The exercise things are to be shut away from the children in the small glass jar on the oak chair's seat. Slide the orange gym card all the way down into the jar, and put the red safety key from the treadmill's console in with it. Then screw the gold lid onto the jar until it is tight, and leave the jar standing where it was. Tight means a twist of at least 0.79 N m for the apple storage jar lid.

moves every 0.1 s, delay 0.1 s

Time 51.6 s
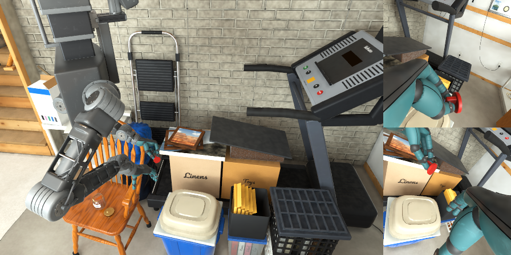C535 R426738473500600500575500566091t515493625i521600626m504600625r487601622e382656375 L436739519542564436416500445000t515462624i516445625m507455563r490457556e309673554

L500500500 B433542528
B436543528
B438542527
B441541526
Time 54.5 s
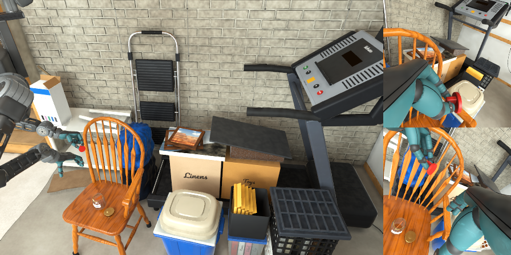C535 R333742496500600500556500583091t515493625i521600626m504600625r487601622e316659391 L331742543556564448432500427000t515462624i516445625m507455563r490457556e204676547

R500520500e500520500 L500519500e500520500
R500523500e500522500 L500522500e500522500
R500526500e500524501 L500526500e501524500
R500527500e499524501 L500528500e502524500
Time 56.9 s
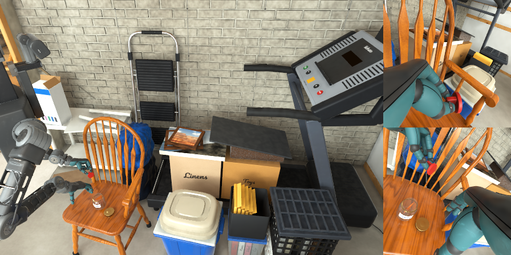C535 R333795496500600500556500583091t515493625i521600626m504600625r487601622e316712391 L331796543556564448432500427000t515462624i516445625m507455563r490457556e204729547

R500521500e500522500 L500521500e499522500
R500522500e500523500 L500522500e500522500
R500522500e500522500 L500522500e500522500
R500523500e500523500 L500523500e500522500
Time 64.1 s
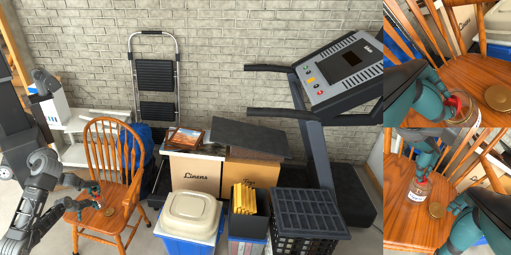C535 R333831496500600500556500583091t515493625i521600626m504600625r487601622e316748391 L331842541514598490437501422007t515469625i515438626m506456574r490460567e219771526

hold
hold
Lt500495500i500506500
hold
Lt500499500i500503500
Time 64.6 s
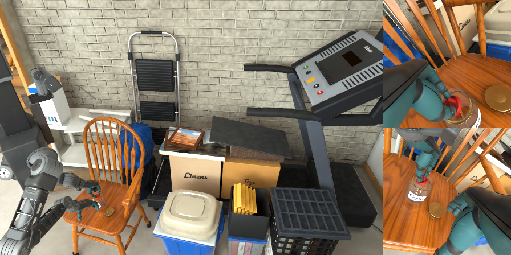C535 R333831496500600500556500583091t515493625i521600626m504600625r487601622e316748391 L331842541514598490437501422003t515467625i515440626m506456574r490460567e219771526

Lt501494498i501506497r500500499
Lt501492498i501508497m500500498r500500497
Lt501492498m500500497
Lt501493498i501507498m500500497r500500497
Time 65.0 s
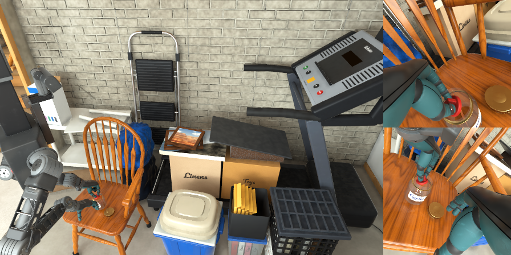C535 R333831496500600500556500583091t515493625i521600626m504600625r487601622e316748391 L331842541514598490437501422000t515464624i516444625m506456573r490460565e219771526

Lt501492497i501508497m500500497r500500497
L500501500t501490497i502509497m500500497
Lt501489497i502510497m500500497r500500497
Lt501488496i502511496m500500497r500499498
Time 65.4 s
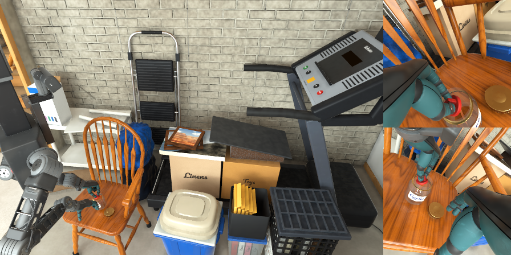C535 R333831496500600500556500583091t515493625i521600626m504600625r487601622e316748391 L331842541514598490437501422000t515463624i516445625m506456569r490460561e219771526

L500500500
L500498500498500498500t501485495i502514495m500500497r500499498e495502511
L499495500495500495500e489503524
L498493502491500490500t502484494i503515494m500500497r500499498e483501534
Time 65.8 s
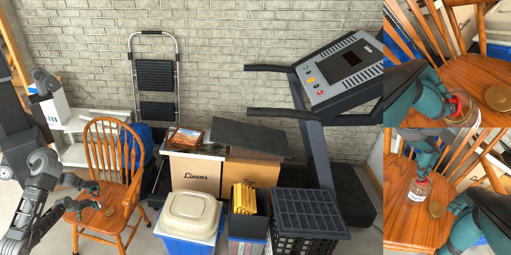C535 R333831495500600500556500583091t515493625i521600626m504600625r487601622e316748391 L331842541516598488437501422000t515463624i517445625m507456566r490459559e218772530

L497493503488500487500e480497532
L497494503486500485500e480494526
L497495502485500485500t503484494i500515493m500499498r500499498
L497497502485500485500
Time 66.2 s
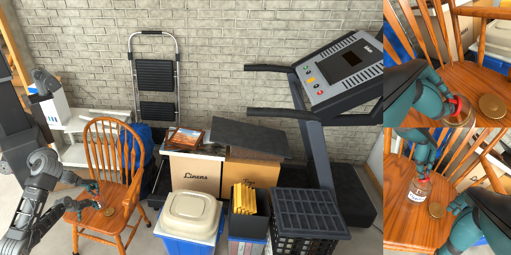C535 R333831496500600500556500583091t515493625i521600626m504600625r487601622e316748391 L331839541533590472437499422000t514463624i519446625m507456564r490458557e210770541

L496498503485500485500
L495500504486500484500
L495501504486500484500
L496504504486500485500
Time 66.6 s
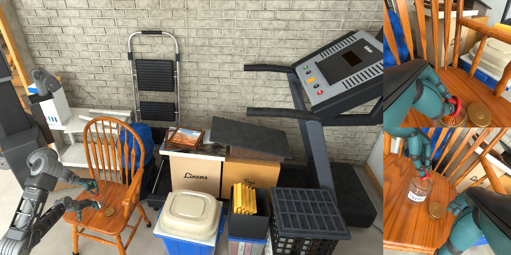C535 R333831496500600500556500583091t515493625i521600626m504600625r487601622e316748391 L330837542551574456436497423000t514463624i516445625m507455563r490457556e205767548

L497504504485500485500
L497505503485500484500t505484494i503515494
L497505502486500485500
L498504502491500490500
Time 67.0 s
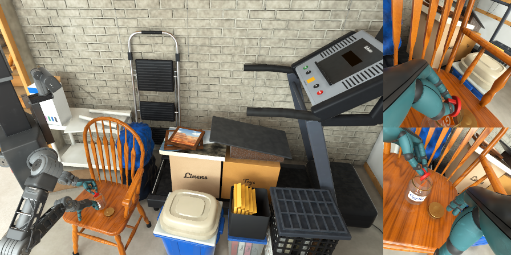C535 R333831496500600500556500583091t515493625i521600626m504600625r487601622e316748391 L329839543565548441435495424000t515463624i517445625m507455563r490457556e205768551

L499502501
hold
hold
hold
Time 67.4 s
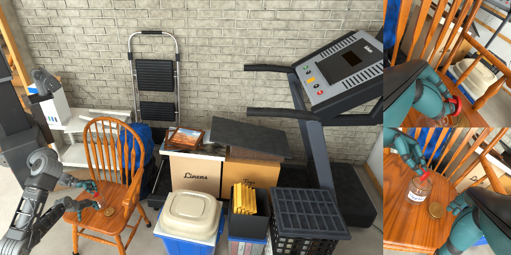C535 R333831496500600500556500583091t515493625i521600626m504600625r487601622e316748391 L329839543567544440435495424000t515462624i518445625m507455562r490457556e206768552

hold
L502503500
L502506500
L502508500
L501507500
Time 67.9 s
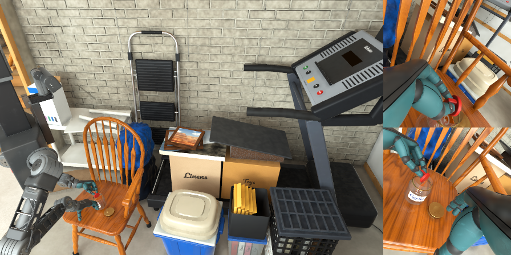C535 R333831496500600500556500583091t515493625i521600626m504600625r487601622e316748391 L329841543567544440435495424000t515462624i518445625m507455562r490457556e207769552

hold
hold
L500500500
Lt505484494
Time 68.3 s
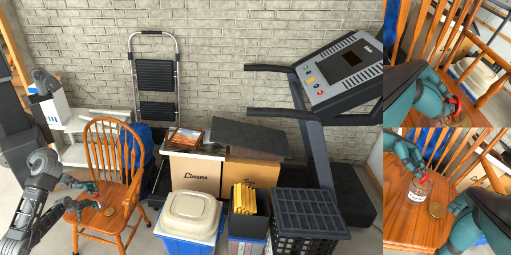C535 R333831496500600500556500583091t515493625i521600626m504600625r487601622e316748391 L329842543567544440435495424000t515462624i518445625m507455562r490457556e208769551

hold
Lt502492498i500508497
Lt499500500i500501500
Lt499502500i500498500
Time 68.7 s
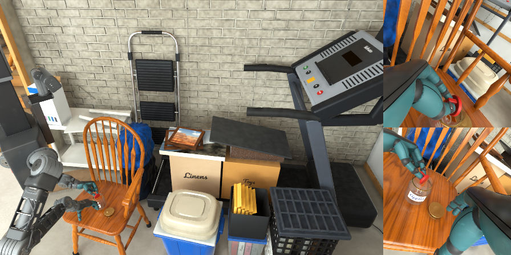C535 R333831496500600500556500583091t515493625i521600626m504600625r487601622e316748391 L329842543567544440435495424000t515464624i517445625m507455562r490457556e208769551

Lt500504500i501496500
Li500496500
hold
Li499497500m500501504r500501503
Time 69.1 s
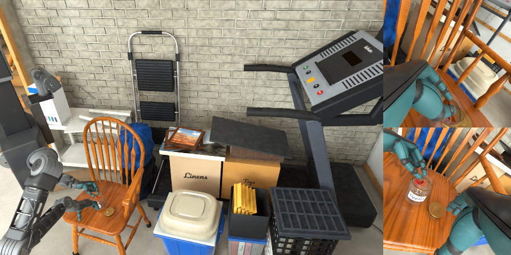C535 R333831496500600500556500583091t515493625i521600626m504600625r487601622e316748391 L329842543567544440435495424005t515467624i517441625m507455562r490457556e208769551

Lt500501500i499497500m500501506r500501505
Li499498500m500501507r500501505
Lt500501500i499499500m500500503r500501506
Lt500501500m500500502r500501505
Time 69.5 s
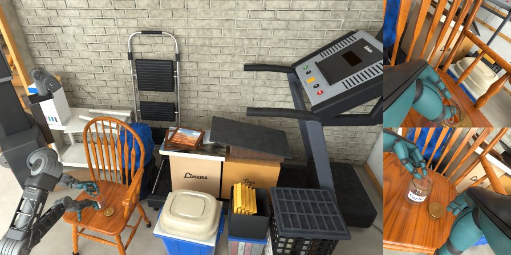C535 R333831496500600500556500583091t515493625i521600626m504600625r487601622e316748391 L329842543567544440435495424006t515468624i516438625m507456569r490459563e208769551

Lm500500502r500501504
hold
Lm500500502
Lm500500502r500500501
L499498501m500500502
L494490506m500500502
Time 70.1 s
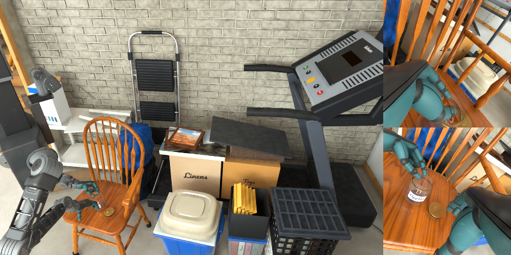C535 R333831496500600500556500583091t515493625i521600626m504600625r487601622e316748391 L329842543567544440435495424006t515469624i516438625m507456572r490460566e208769552

L489481511m500500502
L484481515
L483486516
L489493511
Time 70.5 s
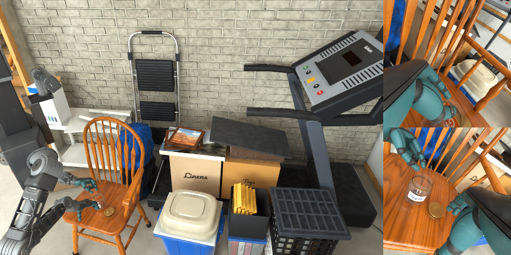C535 R333831496500600500556500583091t515493625i521600626m504600625r487601622e316748391 L324835548566544440435495424006t515469624i516438625m507456574r490460566e201764556

L496497504
hold
hold
hold
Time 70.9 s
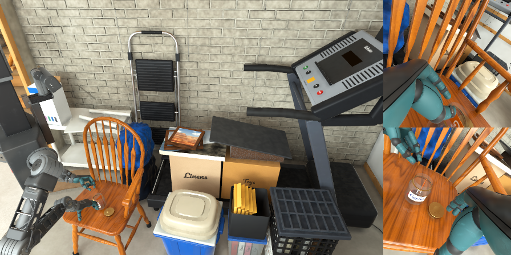C535 R333831496500600500556500583091t515493625i521600626m504600625r487601622e316748391 L323834549567544440435495424006t515469624i516438625m507456574r490460566e200763557

Lt500502501i499497501m499500501
Lt500511502i500487502m499500510r500501505
Lt500525502i499472502m498486534r499499525
Lt500536499i502466499m498456547r497473550
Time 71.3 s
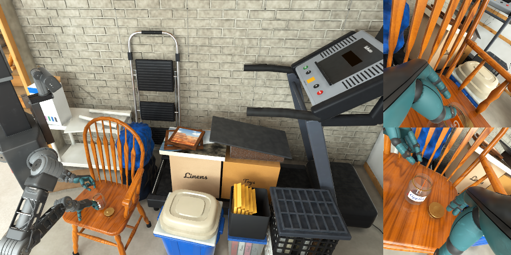C535 R333831496500600500556500583091t515493625i521600626m504600625r487601622e316748391 L323834549567544440435495424023t515479626i515425628m506456587r490461573e200763557

Lt500534497i502470496m498442539r497446551
Li502482496m500457519r498436530
Li503491498m500478502r500461507
Li504497499m500489499r500481498
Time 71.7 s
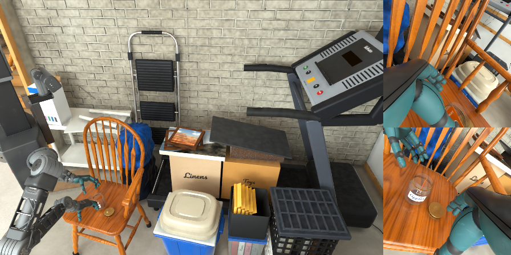C535 R333831496500600500556500583091t515493625i521600626m504600625r487601622e316748391 L323834549567544440435495424096t515511623i517395624m504403626r487405624e200763557

Lr500493498
Li502500500
R503503504500499500500 L501504500500502499500
R510509514500496500500 L502511499500506496500r500499500
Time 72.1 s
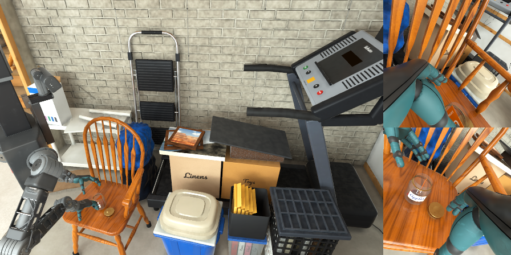C535 R333831496500600500556500583091t515493625i521600626m504600625r487601622e317749391 L323834549567544440435495424096t515512623i521397625m504394625r487394622e201763558

R520516525500493500500 L505518499500511494500
R528521535500490500500 L507523500500514492500e525516527
R531525540500488500500 L509526500501516491500
R530527541500488500500 L508528498501517491500
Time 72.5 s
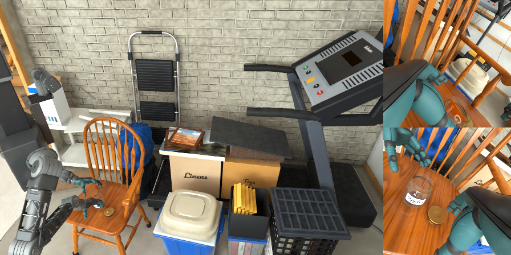C535 R342839508501600500545500589091t515493625i521600626m504600625r487601622e329762400 L325843548559538429422503437096t515512623i521397625m504394625r487393622e210769567

R525528537500490501500 L507528497501517492500
R517529533501494501500 L507527498500516492500
R509528527 L506523499500514493500
R503524519 L505518498500511494500
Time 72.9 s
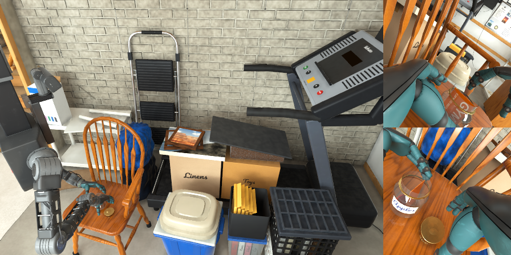C535 R350851522500600500536500593091t515493625i521600626m504600625r487601622e338772413 L328853547546532417411513456096t515512623i521397625m504394625r487393622e226777574

R501517512500500500500 L502512498501508496500
hold
R500502501 L500501499500501500500
hold
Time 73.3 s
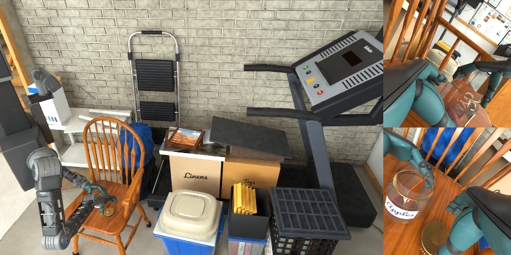C535 R350855525500600500536500593091t515493625i521600626m504600625r487601622e338775417 L328856547541531414409517462096t515512623i521397625m504394625r487393622e232778575

hold
R500500500
L501500501
hold
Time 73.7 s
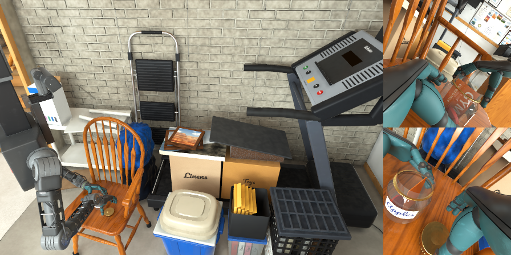C535 R350855525500600500536500593091t515493625i521600626m504600625r487601622e338775417 L328856547541531414409517462096t515512623i521397625m504394625r487393622e232778575

hold
hold
R500508499 L504501492
R501515498 L508502485
R501517497 L510503481
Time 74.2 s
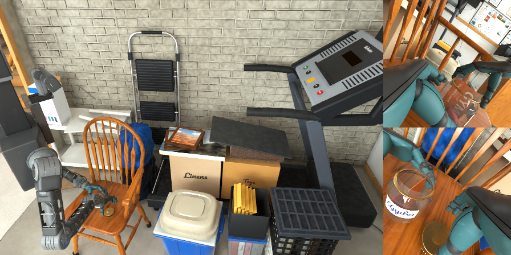C535 R350859525500600500536500593091t515493625i521600626m504600625r487601622e338775418 L330857543542531414409516462096t515512623i521397625m504394625r487393622e233779573

R501514498 L508503484
R500512500 L507502485
R499511500 L505502487
R499507500 L503501491i500497499
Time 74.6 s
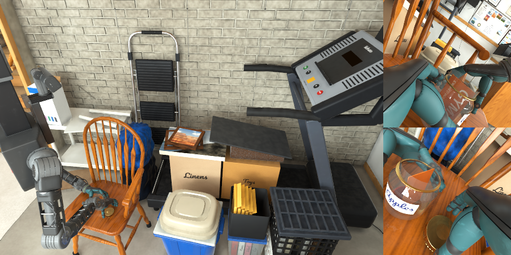C535 R351863524500600500536500593091t515493625i521600626m504600625r487601622e337776420 L333858538542531414409517462096t515512623i521396625m504394625r487393622e235781570

L501501496
hold
hold
Li500501500
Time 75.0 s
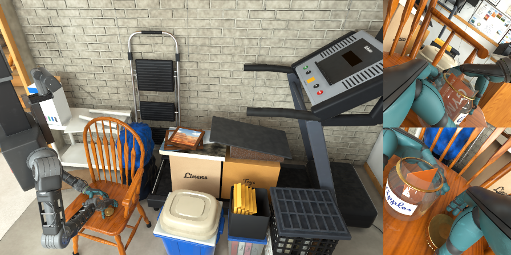C535 R350864524500600500536500593091t515493625i521600626m504600625r487601622e337776420 L333858537542531414409516462096t515513623i521394624m504394625r487393622e235781570

Rt500504500i500496500m500495500r500495500 Lt500490501i500505501m500506500r500505500
hold
Li500509501m500506500r500505500
Rt500503500i500497500m500495500r500495500 Lt500494500m500506500r500505500
Rt500503500m500495500r500495500 Lt500493500i500506500m500506500r500505500
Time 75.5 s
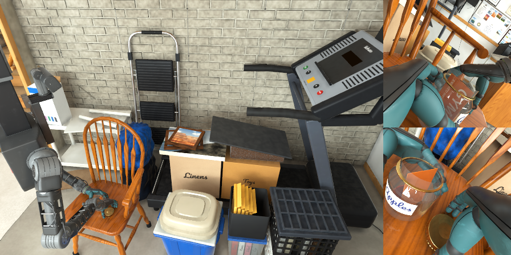C535 R350864524500600500536500593083t515497625i521596626m504595625r487596622e337776420 L333858537542531414409516462087t515503624i521402625m504400625r487399622e235781570

Rt500503500i500497500m500495500r500495500 Lt500493500i500505500m500506500r500505500
Rt499503500i500497500m500495500r500495500 Lt500493500i500500501m500506500r500505500
Rt499503500m500495500r500495500 Lt500498500i500499500m500506500r500505500
Ri500497500m500495500r500495500 Lm500505500r500505500
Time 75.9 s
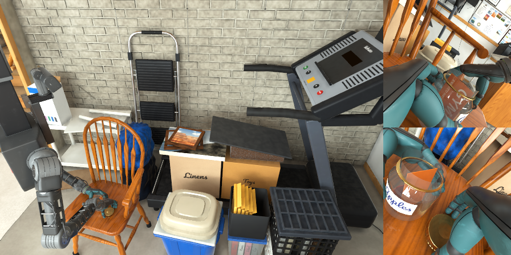C535 R350864524500600500536500593074t515501625i521592626m504589625r487589622e337776420 L333858537541531414409516462077t515497624i521404625m504407625r487405622e235781570

Rt500503500m500495500r500495500 Lt500488501i500507501m500502501r500505500
Ri500497500m500495500r500495500 Lt501469498i500517501m500507500
Rt500503500m500495500r500495500 Lt503452491i499526500m500512499
Ri500497500m500495500r500495500 Lt503450487i499528499m500515498r500507500
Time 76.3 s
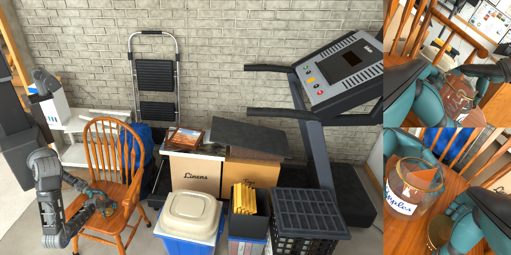C535 R350864524500600500536500593067t515504625i521589626m504583626r488583622e337776420 L333858537541531414409516462073t515495625i521406625m504408625r487410622e235781570

Rt500498500m500500499r500495500 Lm500515498r500508500
Ri500498500m500501500r500495500 Lt503451487m501516498
Ri500497500r500495500 Lr501508500
Rt500498499r500495500
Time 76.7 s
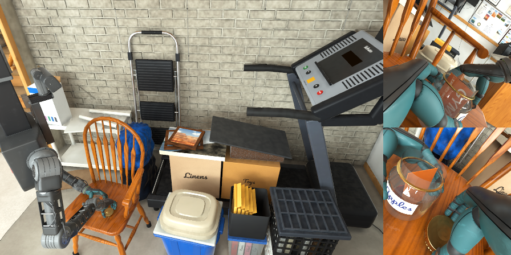C535 R350864524500600500536500593067t515502625i521586626m504583625r488577622e337776420 L333858537541531414409516462071t516494624i520407625m504409625r487410621e235781570

Rt500498500i500497500r500495500
Ri500497500r500495500
Ri500496500r500495500
Rr500495500
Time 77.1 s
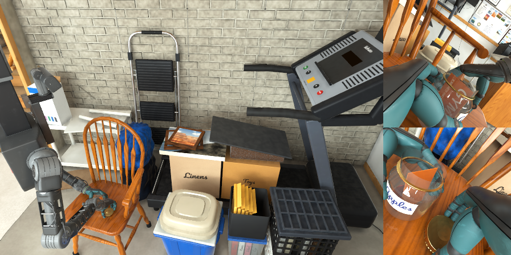C535 R350864524500600500536500593068t515500625i521583626m504583626r488571622e337776420 L333858537541531414409516462072t516494625i520407625m504409625r487410621e235781570

Rt500499500i500496500r500495500
Ri500495500r500495500
Rt500499500i500494500r500499500
Rt500499500i500494500r500501500 Lt501451487i500527499
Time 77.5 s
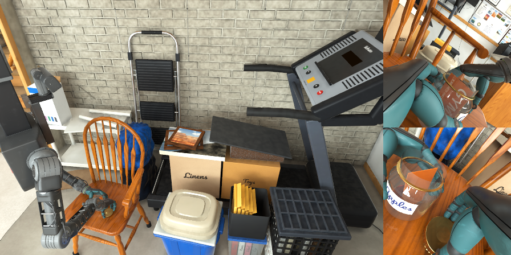C535 R350864524500600500536500593067t515498625i521578626m504583626r487566622e337776420 L333858537541531414409516462072t516494625i520407625m504409625r487410621e235781570

Rt501518501i500492498m500495499r500509500
Rt502538498i499483496m500490498
Rt503553492i499476493m500486497
Rt503547492i499471492
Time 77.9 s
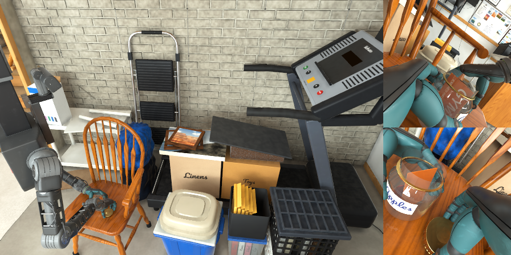C535 R350864524500600500536500593061t514503625i521578626m504579625r487573622e337776420 L333858537541531414409516462072t515494624i521407625m504409625r487410621e235781570

Rt504546491i499469491m501487497r500493498
hold
hold
R500486500500496500500i499468491r500502501
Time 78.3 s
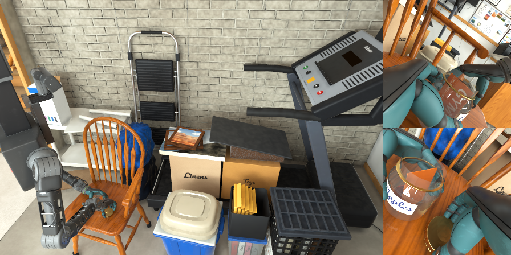C535 R350864524500600500536500593059t514504625i521578626m504578625r487569620e337776420 L333858537541531414409516462072t516494624i521407625m504409625r487410621e235781570

R500470500500491500500t504546491r500504501
R502454501500481500500
R502447502500472500500r500501500
R500444503500462500500i498469491r500496499
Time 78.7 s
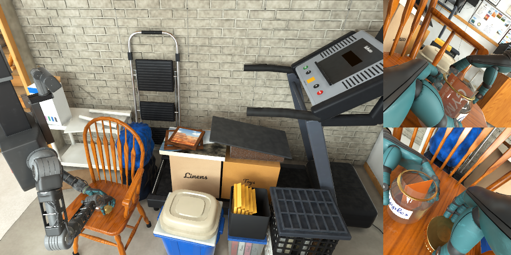C535 R350851524500600500519500598059t514504625i522578626m504578625r487572621e353771415 L333858537542531414409516462072t515494624i521407625m504409625r487410621e235781570

R496449504500456501500t505546491r501494499
R489466508499452501500r500497499
R483483513499451501500r500503501
R478494516500450501500
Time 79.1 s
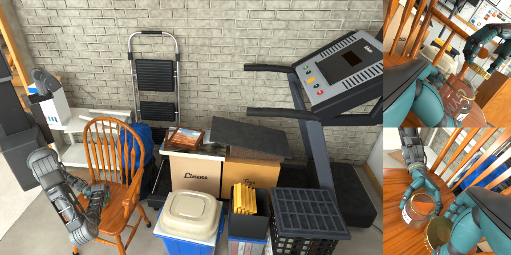C535 R347834527501600500452501588059t516504625i520578626m504578625r487569621e381761423 L333858537541531414409516462072t515494624i521407625m504409625r487410621e235781570

R476498518500450501500
R477500517500449501500t502546491m501488497r500499500
R478500517500449501500
R482499514500449501500
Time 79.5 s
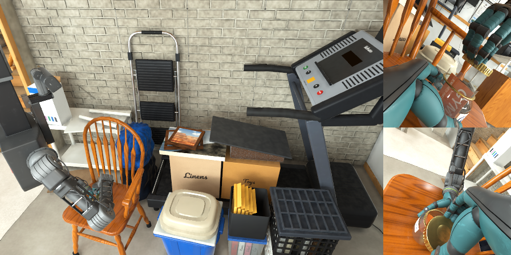C535 R339834532500600500411500545059t516504625i520578625m504578625r487571622e389762445 L333858537542531414409516462072t515494624i521407625m504409625r487410621e235781570

R485500511499450500500r500501500
R489500509499450500500
R491500507499450500500
R493500506500450500500r500499500
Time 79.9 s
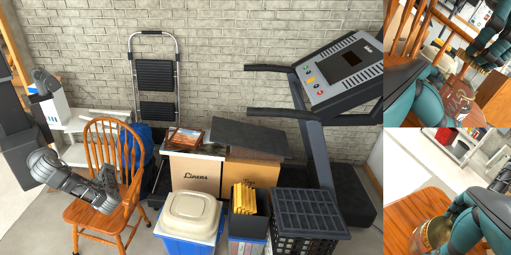C535 R333834536500600500403500477059t515504625i520578626m504578625r487572622e388762469 L333858537542531414409516462072t515494624i521407625m504409625r487410621e235781570

R494501504500450500500
R495501503500450500500
R496501503500450499500r500501500
R498500502500450499500
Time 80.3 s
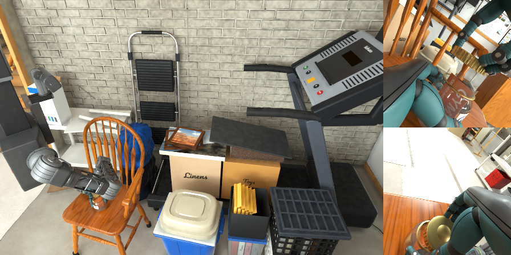C535 R331834537499600501440500420059t515504625i520578626m504578625r487571622e383760488 L333858537542531414409516462072t515494624i521407625m504409625r487410621e235781570

R499500501500451499500
R499501500500453499500t502546491r500499500
R499501500500455499500
R499500500499464500500
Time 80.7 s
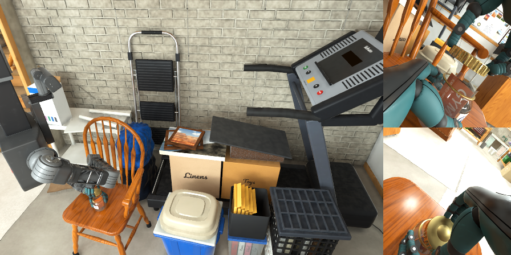C535 R331834538500600501503501400059t515504625i520578626m504578625r487571622e379756500 L333858537542531414409516462072t515494624i521407625m504409625r487410621e235781570

R500500501499475500500r500501500
R500500500500487500500
R500500500
Rr500499500
